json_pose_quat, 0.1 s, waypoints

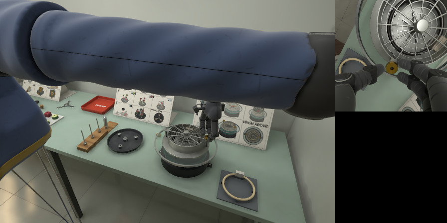R 535 -623 191, -1 0 -100, 86 51 0, 26, tips 0 -25 176, 15 24 178, -15 24 178. Base. Camera -155 -699 725, 79 31 -53, 37 -93 0
{"arm": {"position": [0.535, -0.623, 0.191], "rotation": [0.004, -0.495, -0.869, 0.000], "gripper": 0.026, "thumb": [0.000, -0.025, 0.176], "index": [0.015, 0.024, 0.178], "middle": [-0.015, 0.024, 0.178]}, "base": [0.000, 0.000, 0.000]}

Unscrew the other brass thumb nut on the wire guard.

{"arm": {"position": [0.534, -0.621, 0.189], "rotation": [0.005, -0.731, -0.682, -0.001], "index": [0.015, 0.023, 0.178], "middle": [-0.015, 0.023, 0.178]}}
